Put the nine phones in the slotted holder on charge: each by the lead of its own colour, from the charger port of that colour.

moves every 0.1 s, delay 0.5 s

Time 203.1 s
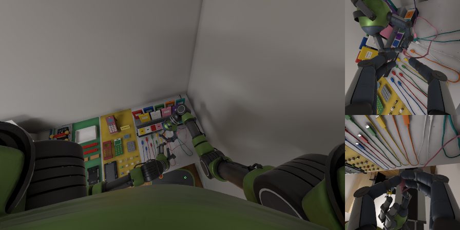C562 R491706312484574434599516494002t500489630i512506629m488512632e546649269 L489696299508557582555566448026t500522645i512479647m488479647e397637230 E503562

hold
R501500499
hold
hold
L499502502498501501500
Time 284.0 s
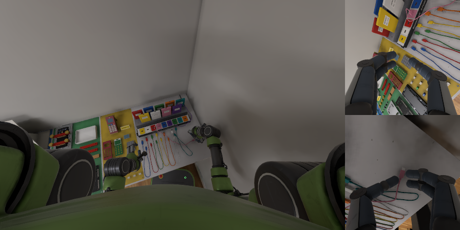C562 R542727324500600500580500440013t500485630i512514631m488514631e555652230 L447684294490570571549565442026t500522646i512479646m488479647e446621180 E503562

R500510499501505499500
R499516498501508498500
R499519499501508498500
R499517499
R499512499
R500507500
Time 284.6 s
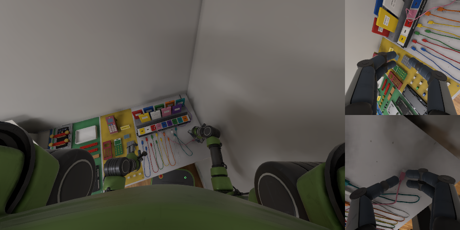C562 R542728324500600500579500438013t500485630i512514631m488514631e555652230 L447684294490570571549565442026t500522646i512479646m488479647e446621180 E503562

R500503500500501500500
hold
Rt500505500i500496500m500496500
Ri500495500m500495500
Rt500505500i500495500m500495500
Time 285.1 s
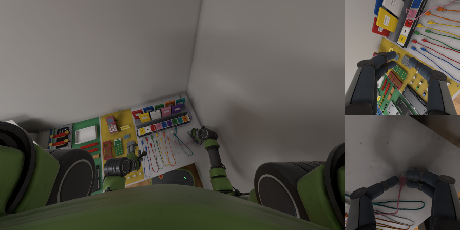C562 R542734324502600501574499433013t500485630i512514631m488514631e555652230 L447684294490570571549565442026t500522646i512479646m488479647e446621180 E503562

Rt500505500i500495500m500495500
Rt500505500i500495500m500497500
Rt500505499i500495500m500500499
Rt500502498i500500499m500497498
Rt500503497i500500499m500495497
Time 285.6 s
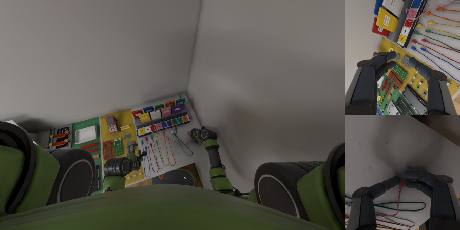C562 R542734324502600501574499433005t500489630i512511631m488510631e555652230 L447684294490570571549565442026t500522646i512479646m488479647e446621180 E503562

hold
Ri500499499m500494497
Rt500504498
hold
hold
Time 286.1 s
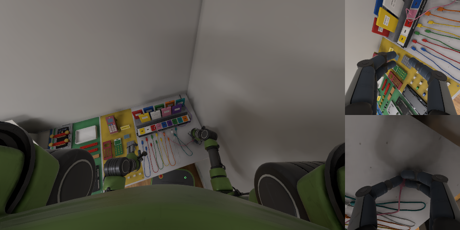C562 R542734324502600501574499433000t500491630i512507630m488511632e555652230 L447684294490570571549565442026t500522646i512479646m488479647e446621180 E503562

R500499500 L507499501
R500496500 L516498502499500499500
R500493499 L527497505498501497500
R500489498 L536497506496502496500
R500486497 L545496508496502495500
R500480495500499501500 L556496509495502495500
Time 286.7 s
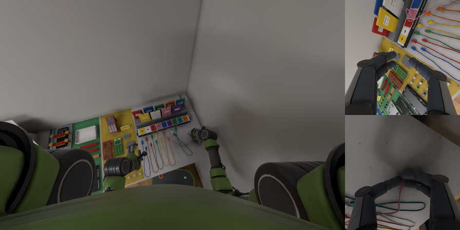C562 R542734324502600501574499433000t500491630i512506629m488511631e555652230 L448684294490570571549565442026t500522646i512479646m488479647e445621180 E503562

R498475493499497502500 L566495509494503494500
R492473492496494504500 L573494509493503493500
R485473491493491506500 L575494509492503493500
R477476492490487509500 L573495509493503493500
R472477494489485511500 L567498511493503494500
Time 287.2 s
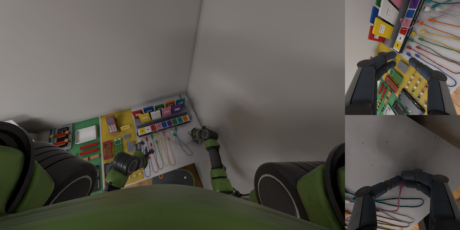C562 R542730323502600501574499433000t500491630i512506629m488511631e556651228 L462683297494573568551560439026t500522646i512479646m488479647e414628195 E503562

R469479494488483512500 L553504512495502495500
R467479495488483513500 L539509514496502496500
R466479494487482513500 L522511512
R465479494487482513500 L511510509
R466478494487482513500 L504507505
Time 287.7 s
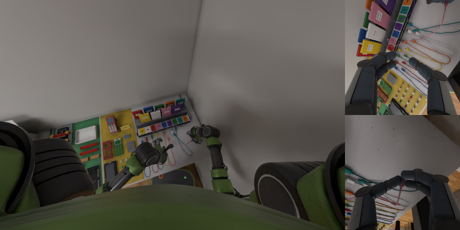C562 R536720320494600492582500442000t500491630i512506629m488511631e555652229 L489682300503579561553550432026t500522646i512479646m488479647e413643223 E503562

R466479494487483513500
R466479495488483513500
R466479495488483513500
R465479495488482513500
R466480494487482512500
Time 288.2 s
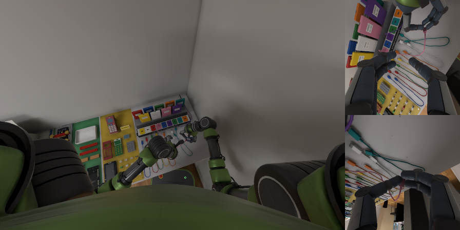C562 R522712318482595473592507462000t500491630i512506629m488511631e555653240 L499685304507581558554546429026t500522646i512479646m488479647e421647230 E503562

R467480494488483512500
R469482494489485511500
R475485496491488509500
R482489496493491507500
hold
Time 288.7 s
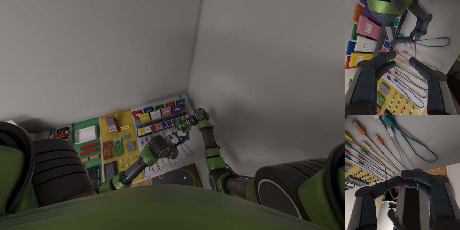C562 R509704315475585454597519483000t500491630i512506629m488511631e553652253 L499686305507581558554546429026t500522646i512479646m488479647e421648230 E503562

hold
hold
hold
hold
hold
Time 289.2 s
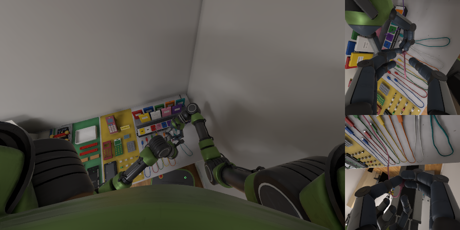C562 R500699314475576440596528495000t500491630i512506629m488511631e551651263 L499686305507581558554546429026t500522646i512479646m488479647e421647230 E503562

L500499499
R500499499 L500499498
hold
R500499498
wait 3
L500503500503500500500
L499508501507501500500
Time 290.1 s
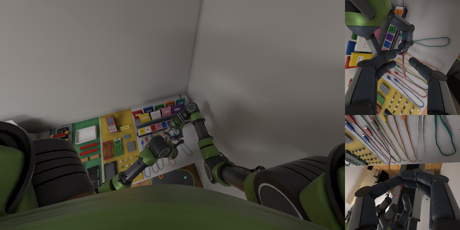C562 R499699314474575439596529496000t500491630i512506629m488511631e550651263 L499686304507581558554546429026t500522646i512479646m488479647e421647230 E503562

L498515503513501500500
L497519504516502500500
L497520505514502500500
L497518506510502500500
L498514506
L500511505
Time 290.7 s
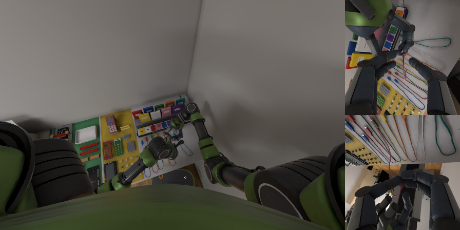C562 R499699313474575439596529496000t500491630i512506629m488511631e550651263 L499688305507578562554550432026t500522646i512479646m488479647e418647229 E503562

hold
hold
hold
Rm500494497 L499501499500500500500t500495500i500503501m500505500
Lt500494500i500504501m500506500
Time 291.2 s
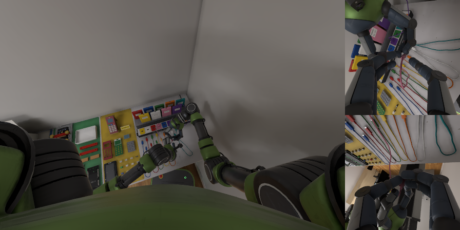C562 R499699313474575439596529496000t500491630i512506629m488511631e550651263 L498694308508569572552558438026t500522646i512479646m488479647e415645228 E503562

hold
Lt500494500i500505501m500506500
Lt500494500i500505500m500506500
Lt500494500i500506500m500506500
R500498499 Lt500494500i500506500m500506500
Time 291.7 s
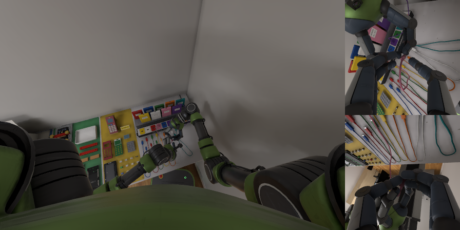C562 R499699313474575439596529495000t500491630i512506629m488511631e550651263 L498694308509569572552559438021t500519646i512481646m488482647e415645228 E503562

Lt500499500i500506500m500506500
Li500507499m500506499
Li500507499
Rt500503498m500495498 Li500507499
Rt500501499m500498499 Li500506500m500501500
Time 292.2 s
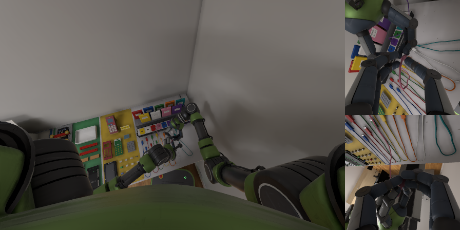C562 R499699313474575439596529495000t500491630i512506629m488511631e550651263 L498694308509568572552559438007t500511646i512484647m488490647e414645227 E503562

Rt500499500i500501500m500501500 Li500505500
Rt500498500i500502500m500502500 Lt500491496i500504498m500505498
Rt500496500i500504500m500504500 Lt500477488i500514492m500516492
Rt500495500i500505500m500505500 Lt500466477i500524485m500525484
Rt500490500i500509501m500506500 Lt500467476i500529482m500525484
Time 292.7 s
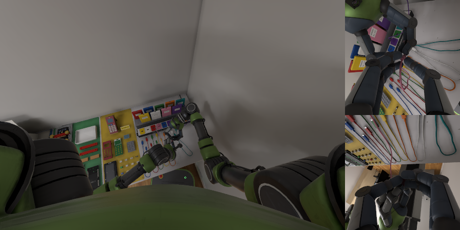C562 R499699313474575439596529496000t500491630i512506629m488511631e550651263 L498695308509569572552558438001t500512646i512492647m488496646e415645227 E503562

Rt500492499m500504499 Lt500470478i500530481
Rt500496499m500502499 Lt500471480m500521486
Ri500503501
R500499500 Lm500519487
R501498503
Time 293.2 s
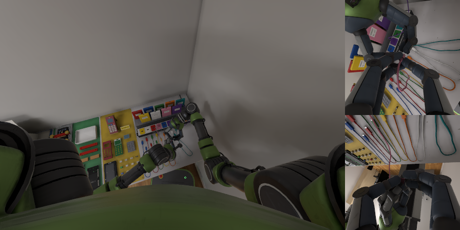C562 R499698313474575439596529496010t500486630i512511629m488515631e550651263 L498695308509569572552558438000t500505642i512493646m488503643e415645227 E503562

R502497507
hold
R502498504 Lt500472481i500531480
hold
hold
hold
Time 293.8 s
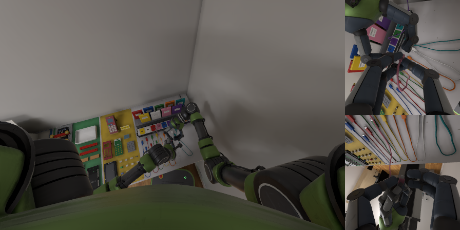C562 R499698314474575439596529496018t500481629i512517631m488517630e550650264 L498695308509569572552558438000t500505642i512493646m488505642e415645228 E503562

R501498503t500503500i500498500m500497500
R503498506501499500500t500502499i500498499m500499499
R509498510503499499500t500503500i500498500m500497500
R515499511507498498500t500501499
R523503507512496497500t500501501
R530507501517494496500t500501500i500498500m500499500 L501499500t500472482i500532479
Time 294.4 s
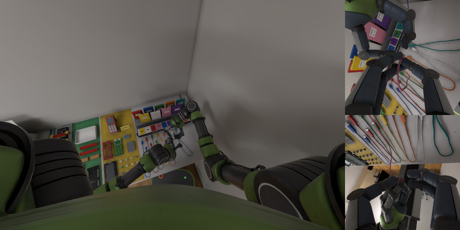C562 R500698316474575439596529496018t500482629i512517631m488517630e550650265 L498695308509569572552558438000t500505642i512493646m488505642e415645227 E503562

R535511496520493495500t500500501i500499500 L500497504499498500500
R537512493522493494500i500500501 L500493511498494500500
R537513492522492493500i500501500 L498487524495489499500
R538514491523492493500 L497482536493484499500
R538514491523492493500 L496478546490481499500
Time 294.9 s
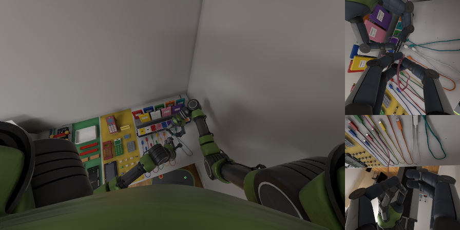C562 R505698319477580445596527500013t500484629i512515631m488514630e551650265 L498695308509569572552558438000t500505642i512493646m488505642e415645227 E503562

R538515491523492493500 L495476551489479499500
R537514492522492493500 L495474553489478500500
R534513492521493494500 L494474553489477500500
R528511493517494495500 L494474554489477500500t500473482i500532478
R521508494513496496500 L493475554489477499500
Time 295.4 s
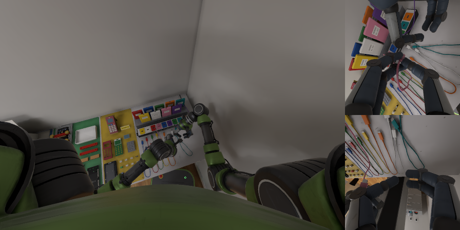C562 R519703318489594469597517516013t500484630i512514631m488514630e554652251 L497691316501573569560555441000t500505643i512493646m488505642e425649231 E503562

R512504496508497497500 L492478556487481499500
R506502498 L490483557485485498500
L488489560482490496500
L486496560480494495500t500474483i500533477
L487504553481497494500
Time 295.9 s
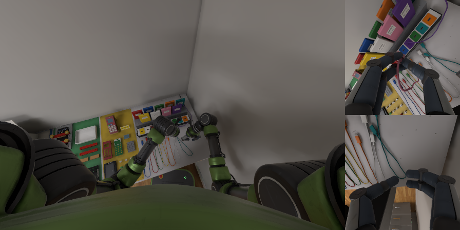C562 R532709316498600495596503528013t500484630i512515631m488514630e555652236 L495682336483582555576546454000t500505643i512493646m488505642e444653249 E503562

L488509543482499494500
L491512528487500495500
L494511516491500497500
hold
L499504502498500499500
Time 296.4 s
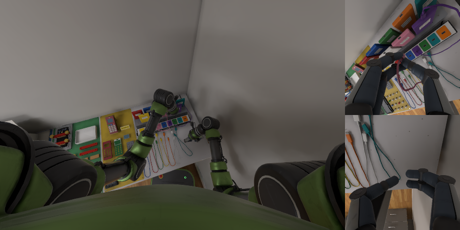C562 R534710315500600500595500530013t500484630i512515631m488514630e555652234 L491678358479593531585533458000t500505642i512493646m488505642e455648276 E503562

hold
hold
hold
Lt500474484i500534476
hold
